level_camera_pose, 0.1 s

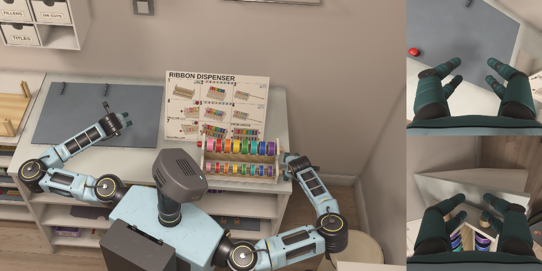R 377 1482 1064, 4 81 59, -5 59 -81, 30, tips 19 -23 131, 19 23 132, -19 23 131, -19 -22 131. L -314 1410 1215, -6 75 66, 91 -22 34, 44, tips 19 30 131, 19 -31 131, -19 -30 131, -19 30 131. Base. Camera 1544, 2 77 64, 100 -2 0
R594870516504581559495559419030t500500500i500500500m500500500r500500500 L422853554494575566591478534044t500500500i500500500m500500500r500500500 B500500500

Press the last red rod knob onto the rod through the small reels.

R594870516504581559495559419029 L403855557498569573598486517044t500499500i500501500m500501500r500499500
